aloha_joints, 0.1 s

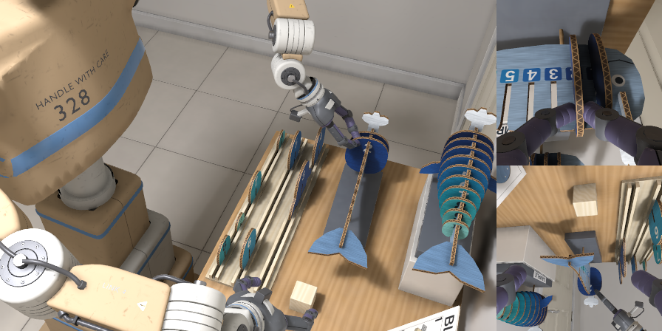R joints 80 25 -74 41 -70 30 -63, 543 -160 208, 11 74 -67, -99 15 0, 89, tips 0 -53 146, 0 53 146. L joints 87 39 -105 102 -61 -48 65, 534 309 158, 66 18 -73, -19 98 7, 0, tips 0 9 145, 0 -8 146. Torso joints 566. Base. Camera 678 -601 1007, -28 63 -73, 91 41 0
[1.516, 0.687, -1.824, 1.784, -1.062, -0.846, 1.133, 0.00, 0.000, 0.009, 0.145, 0.000, -0.008, 0.146, 1.403, 0.439, -1.299, 0.721, -1.227, 0.516, -1.107, 0.71, 0.000, -0.053, 0.146, 0.000, 0.053, 0.146, 0.566, 0.000, 0.000, 0.000]

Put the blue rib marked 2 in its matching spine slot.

[1.508, 0.659, -1.824, 1.766, -1.102, -0.861, 1.173, 0.00, 0.000, -0.002, 0.140, 0.000, 0.010, 0.137, 1.402, 0.441, -1.297, 0.724, -1.228, 0.514, -1.106, 0.71, 0.000, -0.054, 0.146, 0.000, 0.053, 0.146, 0.566, 0.000, 0.000, 0.000]
